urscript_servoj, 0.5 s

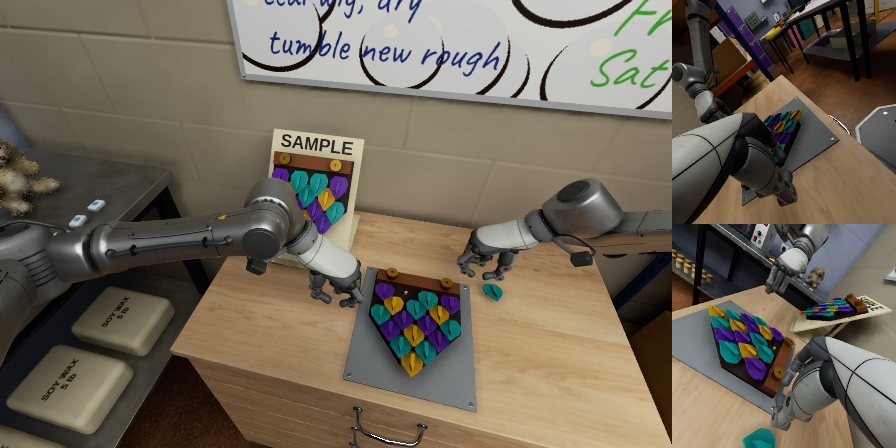R joints 80 67 -117 89 -18 35 83, 590 -251 74, -4 5 -100, 16 99 4, 5, tips 17 36 122, 19 66 124, 7 47 78, -11 43 70. L joints 53 48 -61 124 81 -60 -20, 486 41 93, 0 0 -100, 15 99 0, 5, tips 17 -36 122, 18 -67 124, 7 -47 80, -11 -44 71. Torso joints 734. Base. Camera 138 6 637, 72 7 -69, 9 -100 0
servoj([1.3972, 1.1736, -2.0361, 1.5535, -0.3149, 0.6098, 1.4425]) # right
rq_move(243) # right
set_thumb([0.017, 0.036, 0.122]) # right
set_index([0.019, 0.066, 0.124]) # right
set_middle([0.007, 0.047, 0.078]) # right
set_ring([-0.011, 0.043, 0.070]) # right
servoj([0.9173, 0.8362, -1.0714, 2.1623, 1.4133, -1.0496, -0.3527]) # left
rq_move(243) # left
set_thumb([0.017, -0.036, 0.122]) # left
set_index([0.018, -0.067, 0.124]) # left
set_middle([0.007, -0.047, 0.080]) # left
set_ring([-0.011, -0.044, 0.071]) # left
set_torso([0.734])
set_base([0.000, 0.000, 0.0000])

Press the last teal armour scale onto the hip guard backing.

servoj([1.3175, 1.1536, -2.0226, 1.3567, -0.2569, 0.7958, 1.2512]) # right
set_thumb([0.018, 0.035, 0.122]) # right
set_index([0.019, 0.065, 0.123]) # right
set_middle([0.007, 0.047, 0.080]) # right
set_ring([-0.011, 0.044, 0.071]) # right
servoj([0.9154, 0.8350, -1.0734, 2.1611, 1.4104, -1.0486, -0.3535]) # left
set_thumb([0.018, -0.036, 0.122]) # left
set_index([0.018, -0.066, 0.124]) # left
set_ring([-0.011, -0.044, 0.070]) # left
set_torso([0.735])
set_base([0.000, 0.000, -0.0002])
